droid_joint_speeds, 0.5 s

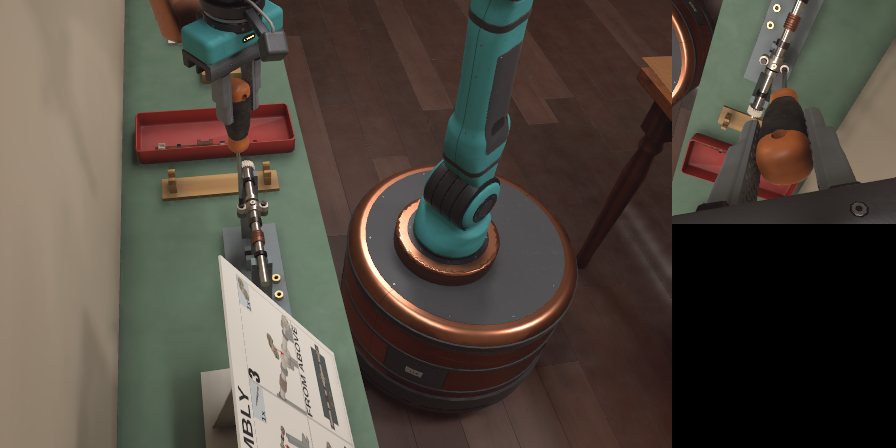R joints -20 4 73 0 103 84, 631 214 1176, 0 1 -100, 89 45 0, 31. Camera 783 827 1684, -29 -59 -75, -93 36 8

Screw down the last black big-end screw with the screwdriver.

[-0.01, 0.00, -0.03, -0.02, 0.02, -0.48, 1.00]
